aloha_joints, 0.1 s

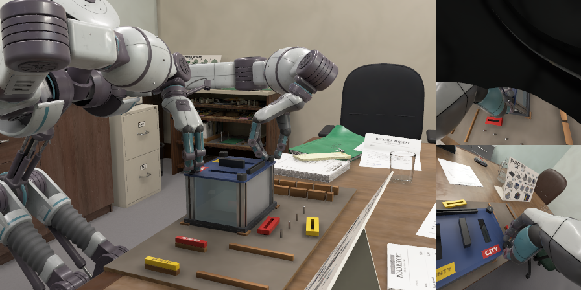R joints 149 37 -105 133 79 -106 140, 586 -112 916, 0 0 -100, 66 -75 0, 16, tips 19 38 153, 34 75 154, 8 75 154. L joints 129 31 -87 81 128 -100 -96, 729 78 916, 0 0 -100, 87 50 0, 15, tips 21 -40 154, 34 -74 155, 8 -76 154. Torso joints 276. Base. Camera 1177 -1154 1223, -43 88 -21, 90 44 -1
[2.245, 0.543, -1.515, 1.406, 2.239, -1.749, -1.672, 0.13, 0.021, -0.040, 0.154, 0.034, -0.074, 0.155, 0.008, -0.076, 0.154, 2.603, 0.650, -1.838, 2.324, 1.382, -1.846, 2.445, 0.14, 0.019, 0.038, 0.153, 0.034, 0.075, 0.154, 0.008, 0.075, 0.154, 0.276, 0.000, 0.000, 0.000]

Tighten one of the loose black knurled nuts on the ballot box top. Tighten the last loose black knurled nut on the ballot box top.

[2.244, 0.545, -1.514, 1.409, 2.239, -1.738, -1.657, 0.14, 0.021, -0.039, 0.154, 0.034, -0.075, 0.155, 0.008, -0.077, 0.154, 2.602, 0.657, -1.837, 2.323, 1.378, -1.839, 2.419, 0.15, 0.019, 0.038, 0.153, 0.034, 0.076, 0.154, 0.008, 0.076, 0.154, 0.276, 0.000, 0.000, 0.000]
